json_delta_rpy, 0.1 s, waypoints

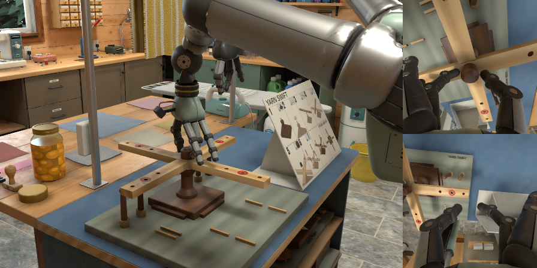R 549 -330 301, 1 0 -100, 0 -100 0, 28, tips 0 -24 145, 23 102 130, 0 22 146, -23 101 130. L 560 -95 176, 0 -1 -100, 86 -51 1, 38, tips 0 29 145, 23 -93 137, 0 -27 146, -23 -92 137. Base. Camera 126 819 548, 38 -87 -31, -92 -40 2

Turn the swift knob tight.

{"right": {"position": {"x": -0.3, "y": -0.4, "z": 0.2}, "thumb": {"thumb_x": 0.0, "thumb_y": 0.4, "thumb_z": 0.2}, "index": {"index_x": 0.0, "index_y": 1.7, "index_z": -0.9}, "middle": {"middle_x": 0.0, "middle_y": 1.2, "middle_z": 0.4}, "ring": {"ring_x": 0.0, "ring_y": 1.8, "ring_z": -1.7}}, "left": {"position": {"x": -0.3, "y": -0.5, "z": -0.4}, "rotation": {"roll": 0.2, "pitch": 0.1, "yaw": 52.1}, "thumb": {"thumb_x": 0.0, "thumb_y": -0.2, "thumb_z": -0.1}, "index": {"index_x": 0.0, "index_y": -9.0, "index_z": -7.0}, "middle": {"middle_x": 0.0, "middle_y": -0.3, "middle_z": -0.1}, "ring": {"ring_x": 0.0, "ring_y": -10.0, "ring_z": -8.0}}, "base": {"forward": -0.4, "left": 0.4, "turn_left": 0.0}}
